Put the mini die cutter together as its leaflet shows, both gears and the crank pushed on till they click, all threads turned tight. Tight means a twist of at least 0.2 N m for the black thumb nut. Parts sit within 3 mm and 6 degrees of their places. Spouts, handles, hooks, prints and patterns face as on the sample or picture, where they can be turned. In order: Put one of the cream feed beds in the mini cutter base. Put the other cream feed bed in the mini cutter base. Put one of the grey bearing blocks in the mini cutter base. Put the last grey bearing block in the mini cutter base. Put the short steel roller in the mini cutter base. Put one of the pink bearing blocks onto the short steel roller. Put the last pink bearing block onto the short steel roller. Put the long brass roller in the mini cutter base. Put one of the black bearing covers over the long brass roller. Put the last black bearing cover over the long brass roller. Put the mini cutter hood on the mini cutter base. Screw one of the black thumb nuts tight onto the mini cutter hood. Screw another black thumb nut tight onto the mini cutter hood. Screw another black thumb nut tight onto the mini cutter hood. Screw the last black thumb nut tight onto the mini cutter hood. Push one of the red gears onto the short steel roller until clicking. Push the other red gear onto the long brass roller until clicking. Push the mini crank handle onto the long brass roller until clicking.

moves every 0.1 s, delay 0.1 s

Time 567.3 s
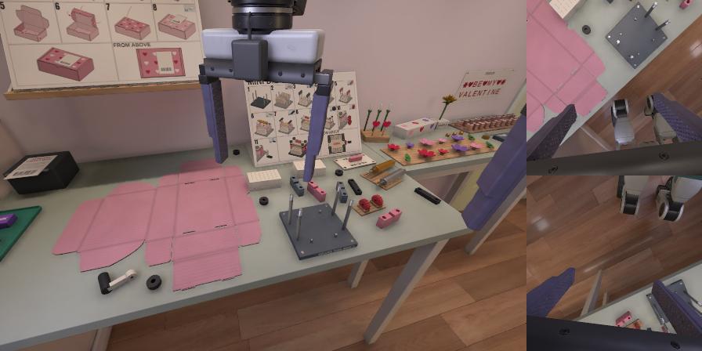C535 R571545290500600500407500536128e607490225 L497545324500600500593500464128e425491307 E521535

hold
B505500503
B519500512
B534501521
B542501526
R500501502 B540501525
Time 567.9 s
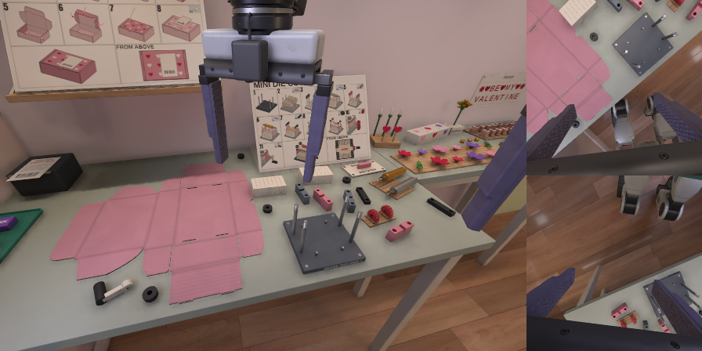C535 R571545290500600500407500536128e607490222 L497545324500600500593500464128e425491305 E521535

B528500518
B511500508
B500500508
B497500517
B498500530
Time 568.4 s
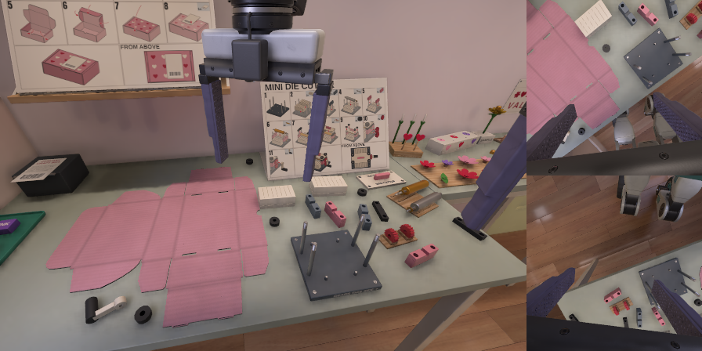C535 R571545290500600500407500536128e607490225 L497545325500600500593500464128e426491308 E521535

B499500541
L499500500 B499500552
R499500500 B499500560
L499500500 B499500567
B499500572
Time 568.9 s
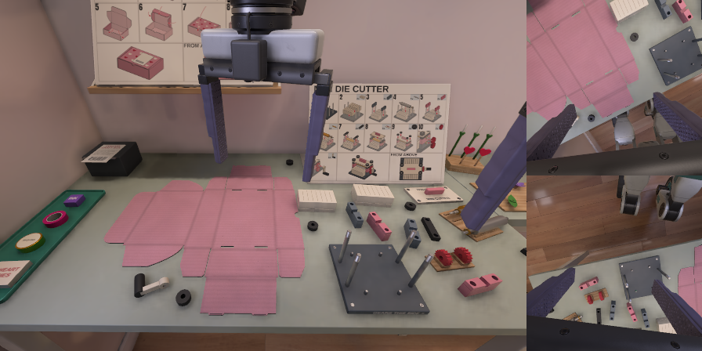C535 R571545290500600500407500536128e608490223 L497545324500600500593500464128e427491309 E521535

L499500500 B499500575
B499500575
B499500574
B498500572
B498500567
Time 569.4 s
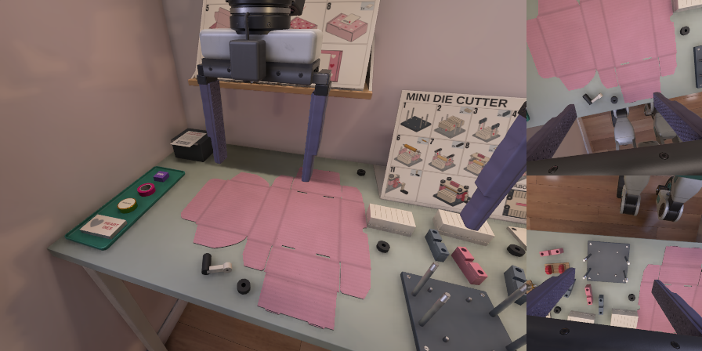C535 R570545290500600500407500536128e608490223 L496545324500600500593500464128e427491309 E521535

B499500560
B499500552
L501500500 B499500542
B500500531
L501500500 B500500519
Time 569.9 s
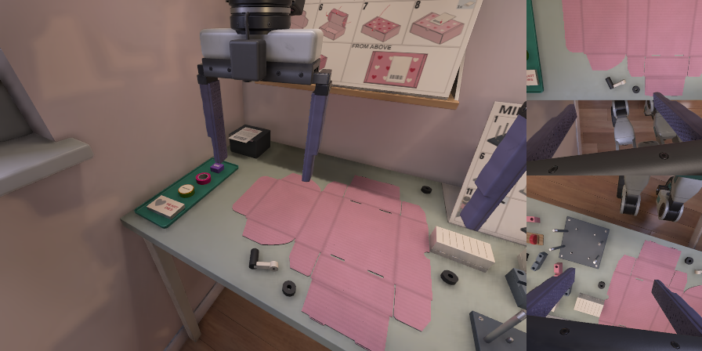C535 R571545290500600500407500536128e608490224 L497545324500600500593500464128e426491308 E521535

R501500500 B500500508
L501500500
hold
R501500500
hold
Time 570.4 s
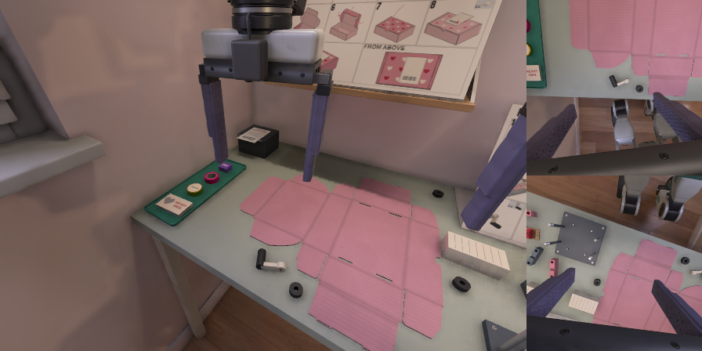C535 R571545290500600500407500536128e607490226 L497545325500600500593500464128e425491307 E521535

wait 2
E492505
E468518
E435536
E404552
E386562
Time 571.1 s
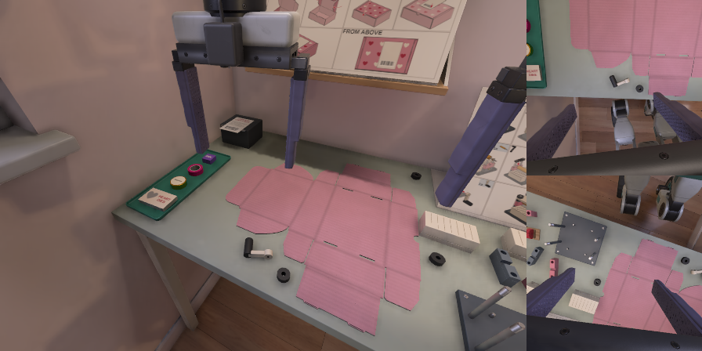C538 R564544299500600500403500525128e607489239 L486544325500600500597500475128e417490299 E514538

E385563
E403553
E437535
hold
hold
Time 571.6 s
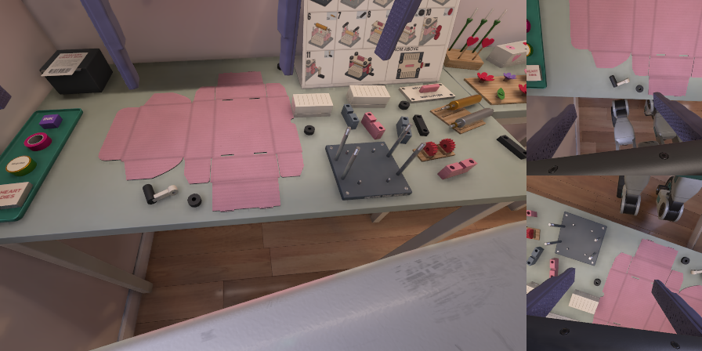C556 R519539327500600500404500471128e587484299 L439539309500600500596500529128e393485251 E483556

hold
hold
hold
hold
R500494504500505500460
R501490509500511500460
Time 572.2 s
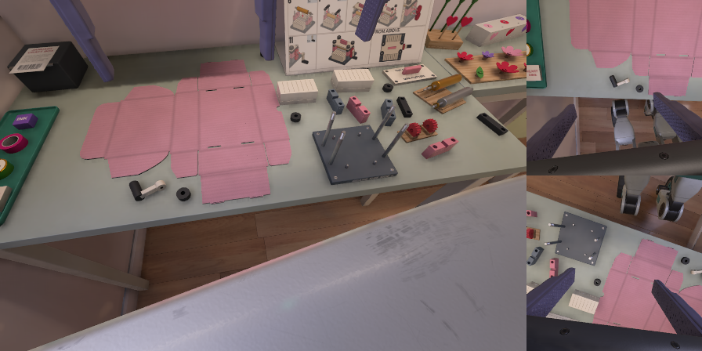C557 R515538329500600500405500468128e584484303 L436538307500600500594500533128e393484247 E481557

R501496517500520500460
R502506525500528500500
R503517531500534500460e493501504
R503526534500538500478e492502506
R503534536501539500500e491506510
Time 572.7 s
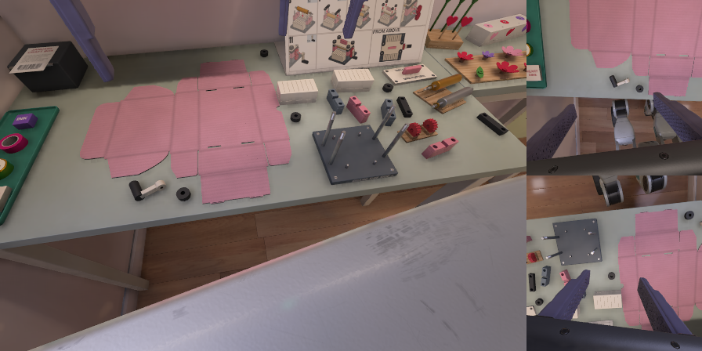C557 R516541341500600499401500517069e581483305 L436538307500600500594500533128e393484247 E480557

R503542537501538500500e493515516
R503546536501535500500e494523520
R503548536500534500500e495529522
R503548537501535500500e491527520
R503546537501536500500e489527518
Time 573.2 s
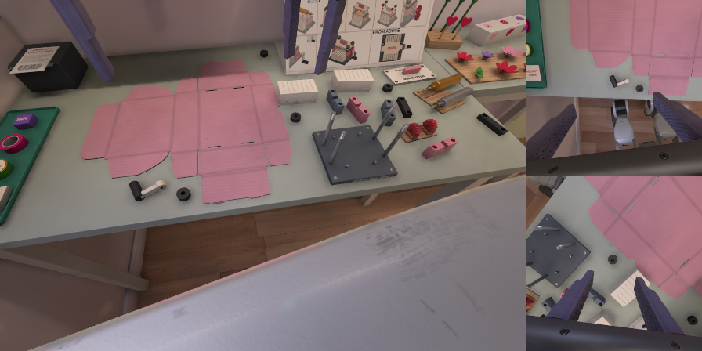C557 R518565361500600499436501577067e577493314 L436538307500600500594500533128e393484247 E481557

R503541535501534500500e488527516
R503535531501530500500
R502526523501522500500
R500517514501514501500
R499508507501507501500
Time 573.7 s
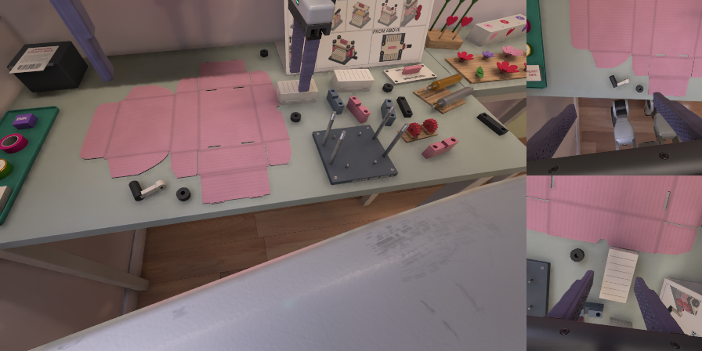C557 R519584377500600499484501599067e569506322 L436538307500600500594500533128e393484247 E480557

R500502502501502500500
hold
hold
R500507500
R500515500
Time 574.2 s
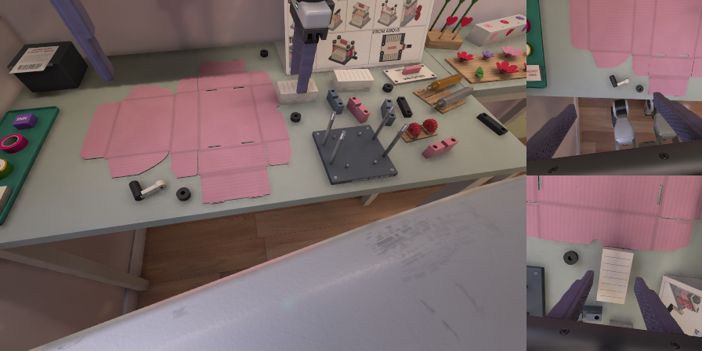C557 R519585378500600500488500599067e569507323 L436538307500600500594500533128e393484247 E480557

R500519500
R500516500
R500509500
hold
hold
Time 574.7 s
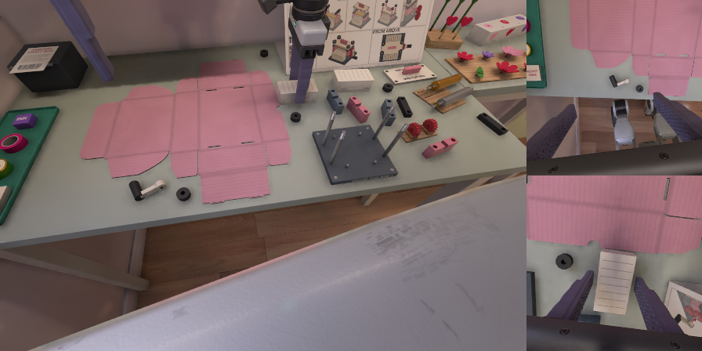C557 R519593378500600500488500599067e569510324 L436538307500600500594500533128e393484247 E481557

R500500500500500500460
R500500500500500500460
R500500500500500500460
R500500500500500500460
R500500500500500500490
R500500500500500500490
R500500500500500500490
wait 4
R500490499
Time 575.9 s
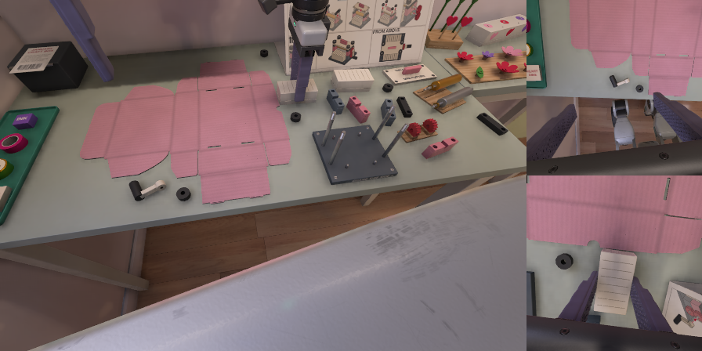C557 R519593378500600500488500599051e569510324 L436538307500600500594500533128e393484247 E481557

R502479496
R508468486
R516461476500499500500
R522458468
R525458462499499500500
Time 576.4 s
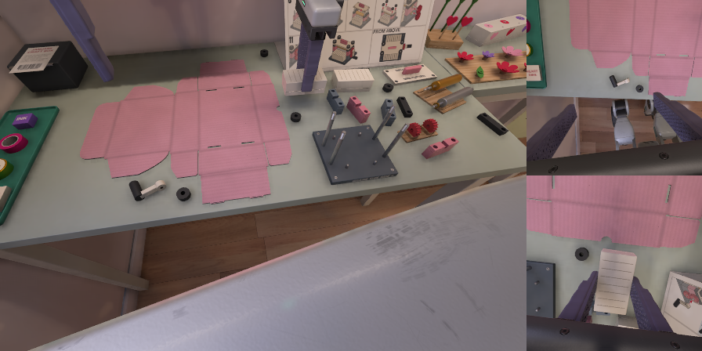C557 R523580372500600501488499599051e576503320 L436538307500600500594500533128e393484247 E481557

R526460459
R528465457499499499500
R530476455499498499500
R530490455
R523506466498499500500e529511481
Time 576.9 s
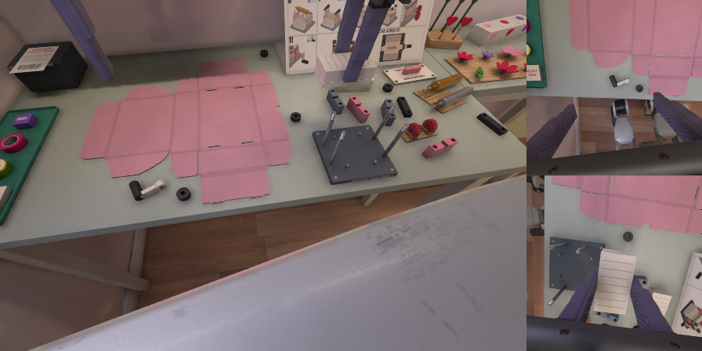C557 R537561350500600502485498599051e598498305 L436538307500600500594500533128e393484247 E481557

R513520480
R506527491e510517500
R502530497e506518504
R500530499
R500529500
